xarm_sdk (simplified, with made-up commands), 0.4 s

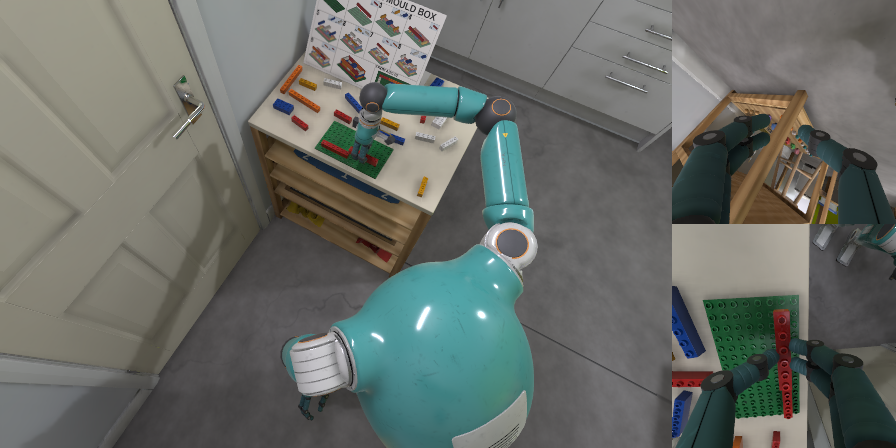R 571 -160 823, -2 4 -100, -52 85 5, 9, tips 0 -14 144, 12 13 146, -12 13 146. L 7 320 234, -68 31 -66, 1 -90 -43, 30, tips 0 24 146, 12 -23 147, -12 -23 147. Base. Camera 25 257 1828, 35 -21 -91, -48 -88 2
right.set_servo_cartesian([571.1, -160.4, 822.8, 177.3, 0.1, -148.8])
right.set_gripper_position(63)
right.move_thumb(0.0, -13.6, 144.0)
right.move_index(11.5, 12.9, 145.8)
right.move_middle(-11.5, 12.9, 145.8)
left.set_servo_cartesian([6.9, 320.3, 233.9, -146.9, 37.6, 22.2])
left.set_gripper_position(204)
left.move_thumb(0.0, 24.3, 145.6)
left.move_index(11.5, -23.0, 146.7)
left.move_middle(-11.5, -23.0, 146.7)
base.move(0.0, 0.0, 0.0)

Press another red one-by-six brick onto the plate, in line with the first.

right.set_servo_cartesian([571.1, -160.4, 820.9, 177.2, 0.1, -148.9])
right.set_gripper_position(0)
right.move_thumb(0.0, 9.8, 131.3)
right.move_index(11.5, -8.1, 135.8)
right.move_middle(-11.5, -8.1, 135.8)
left.set_servo_cartesian([6.8, 320.2, 233.9, -146.9, 37.6, 22.2])
left.set_gripper_position(202)
left.move_thumb(0.0, 24.3, 144.9)
left.move_index(11.5, -23.0, 146.2)
left.move_middle(-11.5, -23.0, 146.2)
base.move(0.0, -0.1, 0.0)
